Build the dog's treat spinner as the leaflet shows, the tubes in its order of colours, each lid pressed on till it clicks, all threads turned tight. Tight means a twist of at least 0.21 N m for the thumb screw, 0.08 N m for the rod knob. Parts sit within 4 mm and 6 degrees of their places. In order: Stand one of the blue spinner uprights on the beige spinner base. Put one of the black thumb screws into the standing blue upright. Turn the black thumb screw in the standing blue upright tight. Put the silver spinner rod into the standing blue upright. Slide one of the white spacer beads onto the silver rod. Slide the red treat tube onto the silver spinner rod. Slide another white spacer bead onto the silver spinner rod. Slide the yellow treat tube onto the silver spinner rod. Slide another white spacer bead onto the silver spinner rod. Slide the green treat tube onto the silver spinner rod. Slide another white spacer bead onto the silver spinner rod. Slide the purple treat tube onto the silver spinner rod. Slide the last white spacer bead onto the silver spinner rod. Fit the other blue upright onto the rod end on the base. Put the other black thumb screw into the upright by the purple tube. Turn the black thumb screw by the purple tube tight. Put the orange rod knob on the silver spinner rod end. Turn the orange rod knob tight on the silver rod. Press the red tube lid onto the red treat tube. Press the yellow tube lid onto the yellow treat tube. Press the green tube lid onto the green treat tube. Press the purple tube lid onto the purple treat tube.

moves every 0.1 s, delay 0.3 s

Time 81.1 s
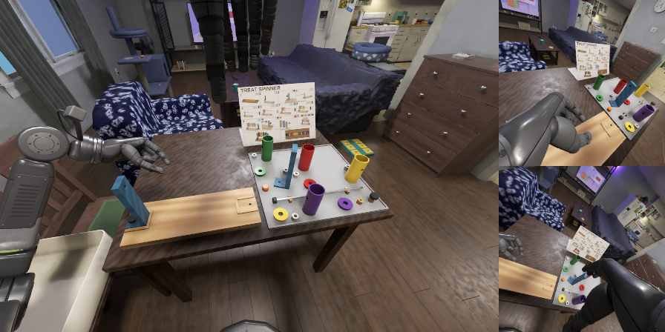C542 R494516313500600500509500600096t515488623i521606624m504606625r487607622l472604602e563501287 L443582345574565485488490401011t515472625i515435626m507456574r490459566l479461559e385598270 E505537

L560500508499496502500e535505532
L560501508499496502500
L560501507499495502500
L560500507499495502500
L561500507499495502500
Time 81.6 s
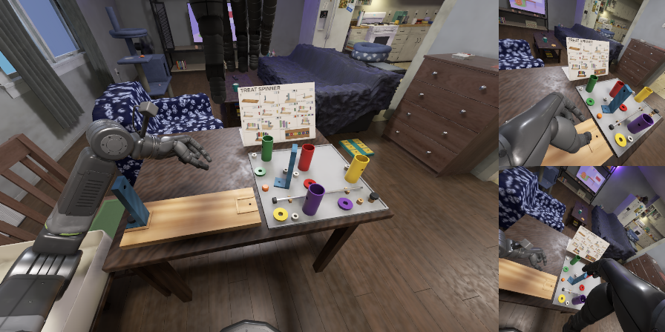C542 R494516313500600500509500600096t515488623i521606624m504606625r487607622l472604602e563501287 L472583349573568488496487401011t515472625i515435626m507456574r490459566l479461559e398600284 E505537

L560500508499496503500
L560501507499496503500
L560501507499495503500
L561501507499495502500
L560500507499495502500e542481518
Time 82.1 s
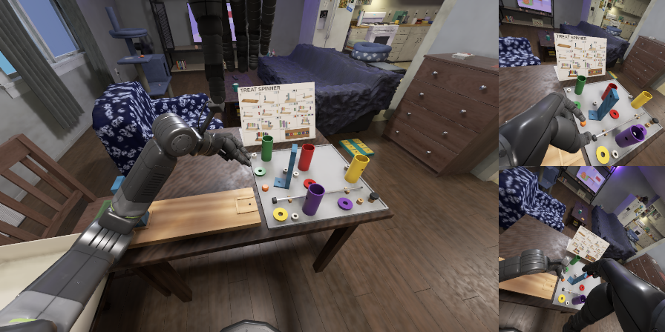C542 R494516313500600500509500600096t515488623i521606624m504606625r487607622l472604602e563501287 L501584353571570492504485401011t515472625i515435626m507456574r490459566l479461559e420599298 E505537

L560501507499496502500e541477516
L557500508500495502500e544478512
L551500506500496502500e544484506
L541500505500497501500
L522500502
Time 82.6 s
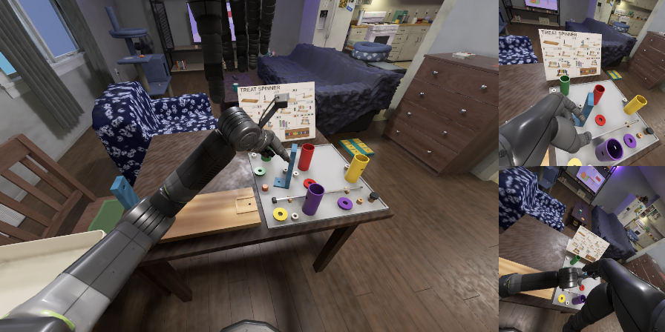C542 R493516312500600500509500600096t515488623i521606624m504606625r487607622l472604602e562501287 L531585357568573496512483402011t515472625i515435626m507456574r490459566l479461559e442592307 E505537

L508500500500499500500
hold
hold
hold
hold
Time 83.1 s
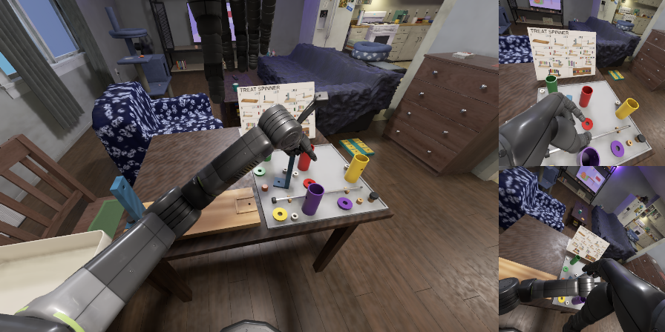C542 R493516312500600500509500600096t515488623i521606624m504606625r487607622l472604602e562501287 L547586360567574498516483403011t515472625i515435626m507456574r490459566l479461559e456587309 E505537

hold
L498499499
hold
hold
hold
Li500499500
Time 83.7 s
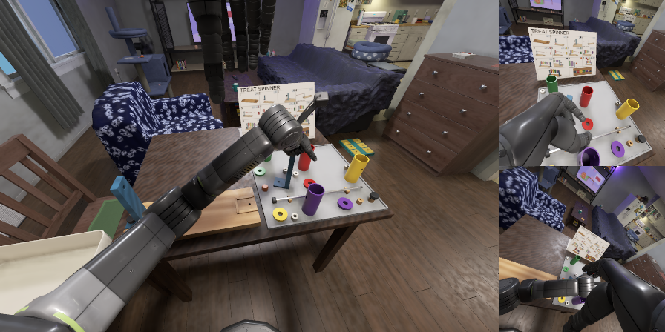C542 R493516312500600500509500600096t515488623i521606624m504606625r487607622l472604602e562501287 L547586360567574498516483403011t515472625i515435626m507456574r490459566l479461559e456587309 E505537

Lt500504500i500493501m499500504
Lt500516502i501481502m499496521
Lt500530501i504469501m498475543
Lt500534498i507468498m499451545
Lt500525496i506479496m499450527
Li505490497m502461507
Lm502480500
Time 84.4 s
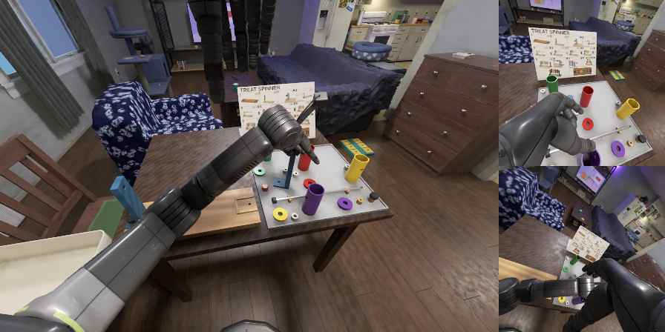C542 R493516312500600500509500600096t515488623i521606624m504606625r487607622l472604602e562501287 L547586360567574498516483403052t515494627i518409628m504444609r490459566l479461559e456587309 E505537

hold
hold
hold
Li500497499
hold
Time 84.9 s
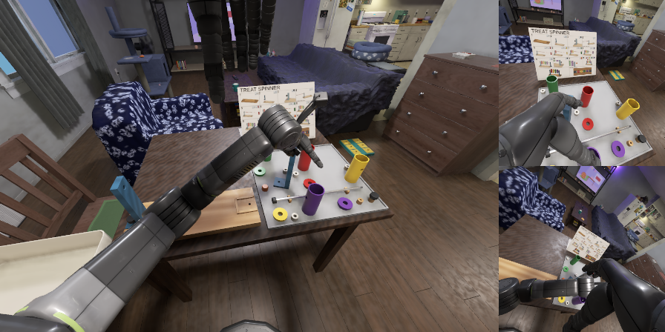C542 R493516312500600500509500600096t515488623i521606624m504606625r487607622l472604602e562501287 L547586360567574498516483403096t515512623i524397625m506393625r490459566l479461559e456587309 E505537

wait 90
Lt500492502i500503501m500503500
Lt500487502i500508501m500509500
Lt500484501i500511500m500512500
Lt500489500m500512500
Lt500491499i500504498m500512500
Lt500489500i500506499m500512500
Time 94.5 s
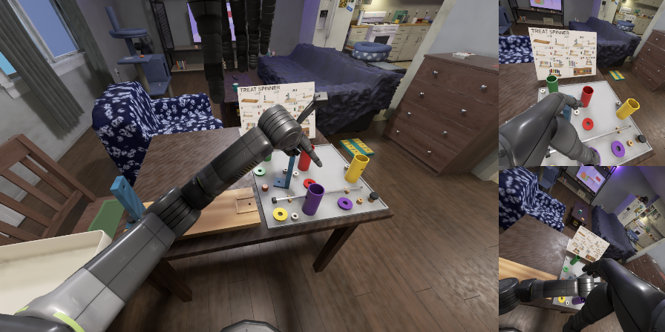C542 R493516312500600500509500600096t515488623i521606624m504606625r487607622l472604602e562501287 L547586360567574498516483403087t515503625i523403627m506400625r490459566l479461559e456587309 E505537

Lt500486500i500512500m500512500
Lt500488500i500512500m500512500
Lt500490500i500512500m500512500
Lt500491500i500512500m500512500
Lt500492500i500512500m500505500
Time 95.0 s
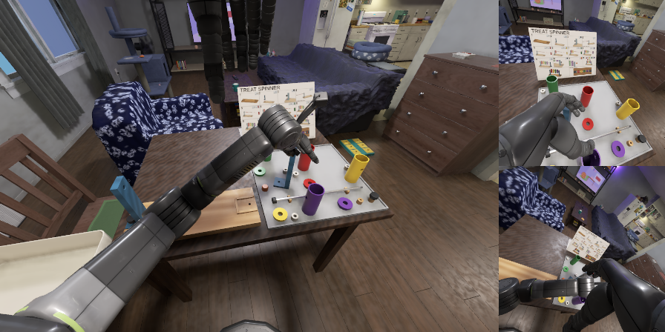C542 R493516312500600500509500600096t515488623i521606624m504606625r487607622l472604602e562501287 L547586360567574498516483403051t515484625i523417625m506419625r490459566l479461559e456587309 E505537

Lt500497500i500505500m500506500
Lt500497500i500505500
Lt501497499i500502499m500504499
Lt500499500i500502500m500501500
Li500501500
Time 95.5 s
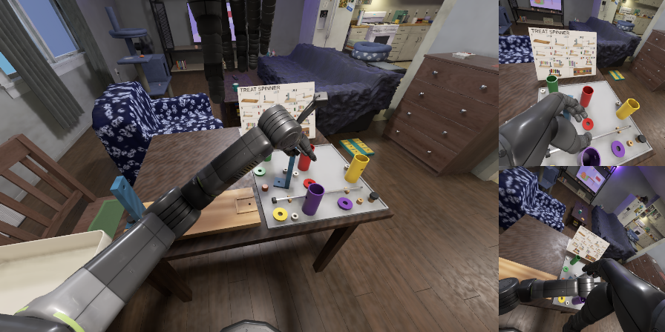C542 R493516312500600500509500600096t515488623i521606624m504606625r487607622l472604602e562501287 L547586360567574498516483403026t515473625i523432625m506432626r490459566l479461559e456587309 E505537

L500500499
L500509499
L500520499
L500533499
L500540499
L500544498
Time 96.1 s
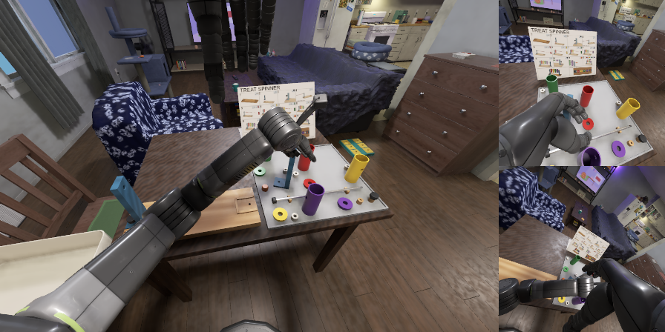C542 R493516312500600500509500600096t515488623i521606624m504606625r487607622l472604602e562501287 L547588360567574498516483403023t515472625i523435625m506434626r490459566l479461559e456588309 E505537

L500544498e493520489
L500544499e493517489
L500544499
L500544499
L500544499
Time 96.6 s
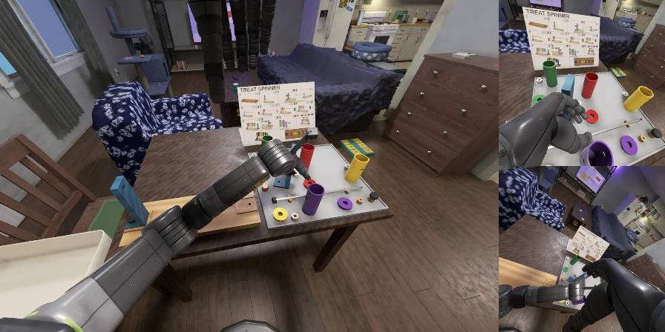C542 R493516312500600500509500600096t515488623i521606624m504606625r487607622l472604602e562501287 L547609359567574498516483403022t515472625i523435625m506434626r490459566l479461559e453598303 E505537

L500542499
L501538499500500500500
L501528499
L500516499e499503498
hold
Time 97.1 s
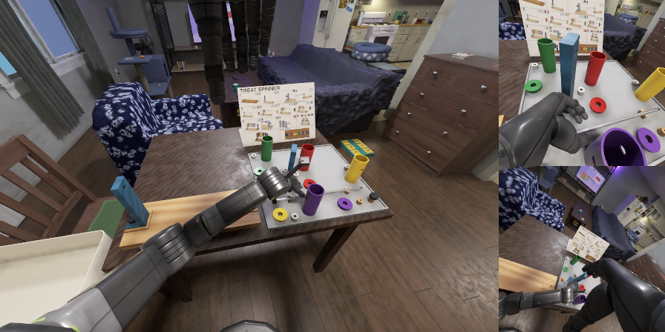C542 R493516313500600500509500600096t515488623i521606624m504606625r487607622l472604602e562501287 L547631360567574498516483403022t515472625i523435625m506435626r490459566l479461559e452607297 E505537

hold
L499500499
Lt500497500i500502500m500503500
Lt500495500i500504500m500505500
Lt500495500i500504500m500505500
Lt500495500i500505500m500506500
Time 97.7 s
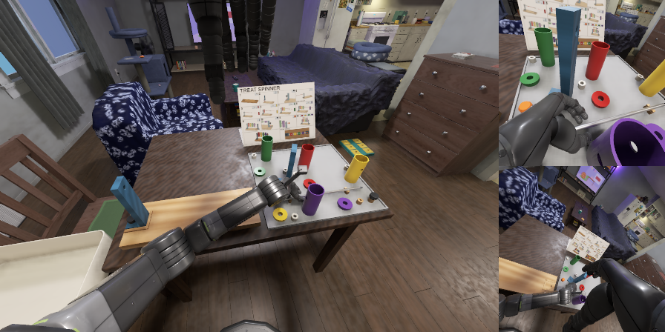C542 R493516313500600500509500600096t515488623i521606624m504606625r487607622l472604602e562501287 L547637360567574498516483403022t515472625i523435625m506435625r490459566l479461559e452609296 E505537

Lt500495500i500505500m500506500
Lt500495500i500505500m500506500
Lt500500499i500505500m500506500
Lt500501499m500506499
Lt500493498i499502499m499503498
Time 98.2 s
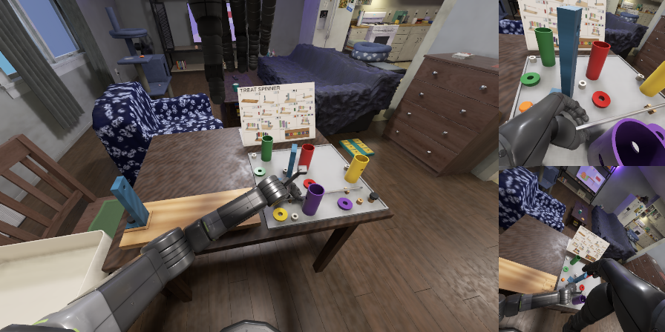C542 R493516313500600500509500600096t515488623i521606624m504606625r487607622l472604602e562501287 L547637360567574498516483403009t515466625i524441625m507442626r490459566l479461559e452609296 E505537

Lt501486496i499503498m499503497r500500497l500500498
Lt502482495i499505498m499505497
Lt501489497i499504498m500504498l501500497
Lt501489497i499505498r499500497
L500499500t501491497l501499498
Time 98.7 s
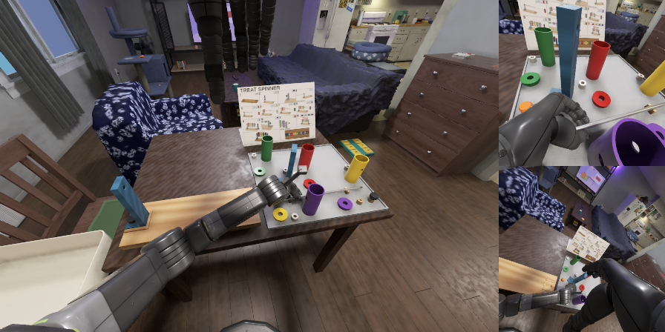C542 R493516313500600500509500600096t515488623i521606624m504606625r487607622l472604602e562501287 L547637360567575498516483403004t515464624i523444625m506446625r491459565l479461559e452609296 E505537

Lt501490497r500500497l500500498
Lr500500497l500500498
L500493500l500500498
L500484499r500499497l500499498
L500475499
L500472499
